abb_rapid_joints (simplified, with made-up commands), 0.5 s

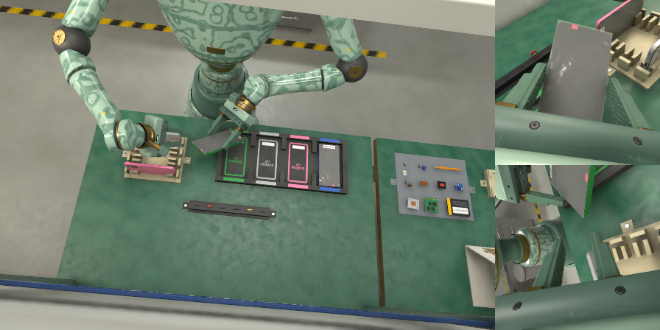R joints 63 27 -72 73 -105 99 -69, 438 -76 163, -41 53 -74, 85 -8 -53, 32. L joints 36 41 -87 116 -18 -53 -109, 404 47 117, 76 -51 -42, -65 -66 -37, 74. Torso joints 419. Base. Camera 862 115 1131, -35 3 -94, -12 99 8
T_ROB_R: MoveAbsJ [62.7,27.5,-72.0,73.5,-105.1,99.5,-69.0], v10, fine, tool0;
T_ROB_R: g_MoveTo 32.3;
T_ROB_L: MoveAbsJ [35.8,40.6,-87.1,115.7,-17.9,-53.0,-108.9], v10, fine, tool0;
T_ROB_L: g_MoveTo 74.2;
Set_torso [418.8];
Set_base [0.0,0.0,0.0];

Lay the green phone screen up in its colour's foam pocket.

T_ROB_R: MoveAbsJ [55.0,39.8,-66.9,88.3,-104.7,88.2,-72.0], v150, fine, tool0;
T_ROB_R: g_MoveTo 28.3;
T_ROB_L: MoveAbsJ [28.6,37.2,-78.9,116.8,-5.9,-68.5,-100.9], v80, fine, tool0;
T_ROB_L: g_MoveTo 64.2;
Set_base [0.0,0.1,0.0];
